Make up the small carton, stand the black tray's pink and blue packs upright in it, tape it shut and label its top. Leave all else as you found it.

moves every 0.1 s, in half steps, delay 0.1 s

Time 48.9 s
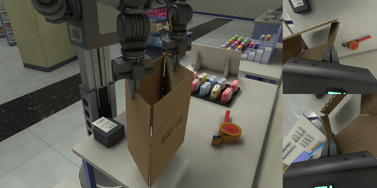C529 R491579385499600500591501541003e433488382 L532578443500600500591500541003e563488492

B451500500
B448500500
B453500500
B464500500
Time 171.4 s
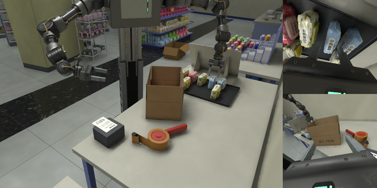C529 R450610500597521507507500400098e360562552 L635655590484595473586500449055e643535644

L500534500
L499526503
L500512500500500500482
hold
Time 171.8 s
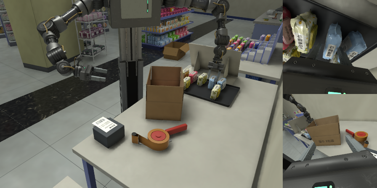C529 R450610499597521507507500400098e360562552 L635661591484595473586501449055e643540640

L500500500
hold
hold
hold
hold
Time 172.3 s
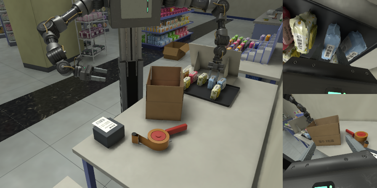C529 R450610500597521507507500400098e360562552 L635661590484595473586500449044e643540640

L500500500500500500490
L500498500
L500492500
L500478500
L500446500
L496414498
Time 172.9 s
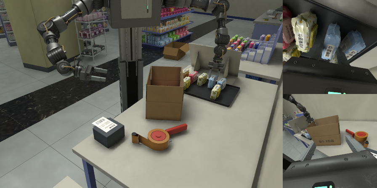C529 R450610499597521507507500400098e360562552 L635658591484595473586500449044e643539641

L481392484
L459388467
L436394450500498500500
L425408438500496500500
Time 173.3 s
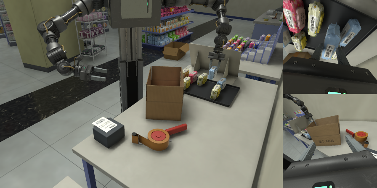C529 R450610500598521507507500400098e360562552 L628635585484595473586500450044e644529651

L419418433500492500500
L417422429500490500500e502486438
L411426428500488500500e501482422
L411430428500488500500
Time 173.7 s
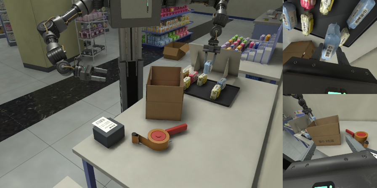C529 R450610500597521507507500400098e361562552 L612619571487595472590500456044e644526641

L408434427501488502500
L409434424501488502500
L409436424498488501500
L409436424498488501500
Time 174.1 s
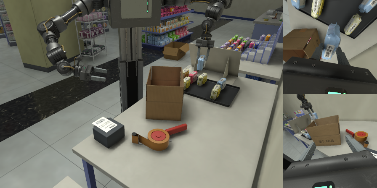C529 R450610500597521507507500400098e360562552 L596608559488595472593500462044e642523625

L408438427500488500500e454458376
L408440427500486500500e442450376
L406442424500486500500e429450377
L404446423500488500500e423454386
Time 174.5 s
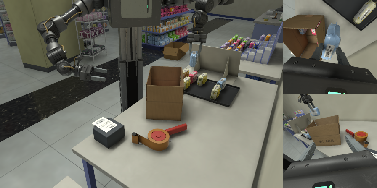C529 R450610500597521507507500400098e361562552 L578596544491595470596500471044e634515601

L404448423500488500500e416458394
L404452423498488501500e407460402
L404460423498488501500e403466411
L401468420498488501500e398472417
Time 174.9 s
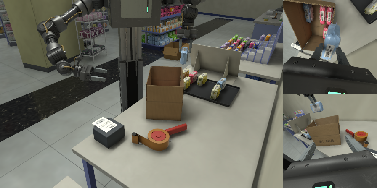C529 R450610499597521507507500400098e361562552 L559586528493595470598500479044e617507579

L400486418500490500500
L404508423500492500500
L418548435498494501500
L440578452
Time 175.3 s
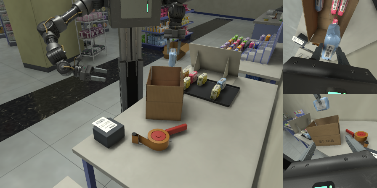C529 R449610499598521507507500400098e361562552 L539585512495595470599500485044e596504563

L472572477
L493540493
L504512500
L504502502
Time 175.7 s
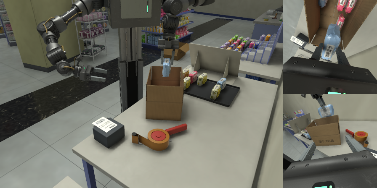C529 R450610499597521507507500400098e361562552 L533597507495595469599501486044e587513557

hold
hold
hold
L496538500501500506500
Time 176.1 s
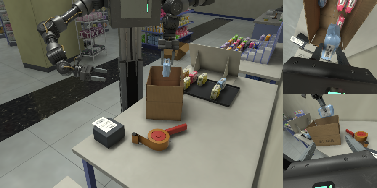C529 R449610499598521507507500400098e361562552 L533597507495595469599501486044e587513557

L489578502503500512500
L487602501503500517500
L487600498502500518500e515578509
L487600498501500521500e512580512
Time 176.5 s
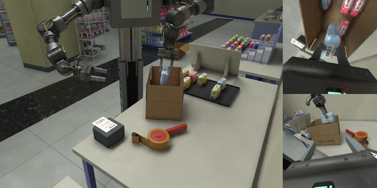C529 R450610500597521507507500400098e361562552 L531612507487595471599509486044e589524557

L485600498502500518500e506580513
L478598495500500512500e484576505
L473594491
L467596488
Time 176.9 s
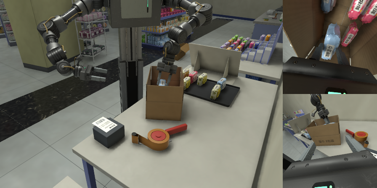C529 R450610500597521507507500400098e361562552 L528632506478593472597519486044e589539559

L468596489
L471598494
L477592500
L485570502
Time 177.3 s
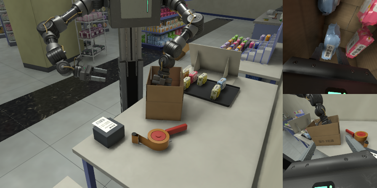C529 R449610499598521507507500400098e361562552 L522651504478593472597519487044e579553558

L494540501
L500518500
L501508502500500500510
L500500500500500500509
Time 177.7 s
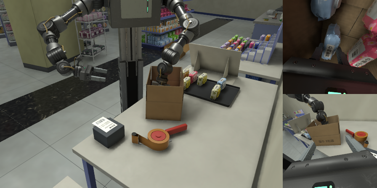C529 R449610499597521507507500400098e361562552 L521660504478593472597519486048e574560560

hold
hold
hold
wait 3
L506472499
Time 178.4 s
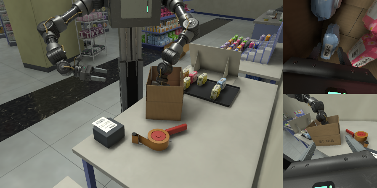C529 R449610500598521507507500400098e361562552 L521659504478593472597519486053e573560560

L513444499
L522418501
L527408509
L531402512e556428499
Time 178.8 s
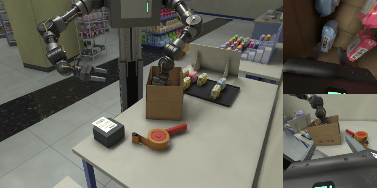C529 R449610499598521507507500400098e361562552 L523650504478593472597519486053e579554559

L531402512
L526400512502500499500
L521398511500500496500
L515398509500500493500
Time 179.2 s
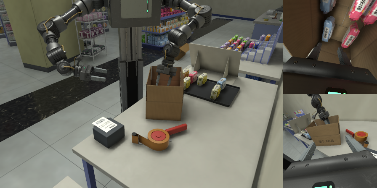C529 R450610500598521507507500400098e361562552 L529628507478593471597518486053e591536559

L513396510500500493506
L512384516501500494500
L512378523501496497500e520408509
L515396540507476500500
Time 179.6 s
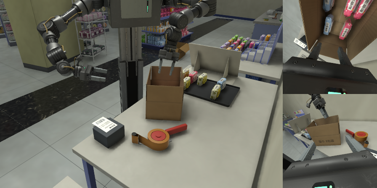C529 R449610499598521507507500400098e361562552 L532606509482594471598514487059e595520560

L522424559513454502500
L528456572514438501500
L531480577514432501500e500446507
L531502582516430499500e490440504
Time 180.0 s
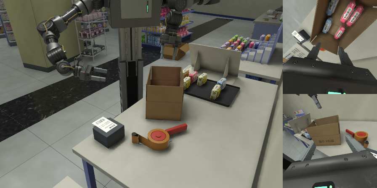C529 R449610500598521507507500400098e360562552 L536592521491596473597515519059e597510562

L533512585516430499500e490448504
L532522586514430501500e487464501
L532528583513430499500e487478498
L532536583513430499500e487498494
